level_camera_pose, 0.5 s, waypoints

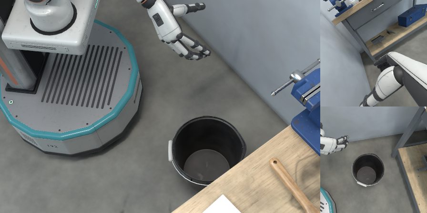R 52 1190 933, 80 56 22, 4 31 -95, 136, tips 21 -15 175, 30 148 177, 6 149 178, -18 150 173, -40 147 146. Camera 1862, -7 88 48, 100 8 0
R513798483580556522504531405136t500500500i500500500m500500500r500500500l500500500

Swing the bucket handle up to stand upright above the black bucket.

R513805476579559516491537407117t500514502i500486501m500486500r500486500l500492504
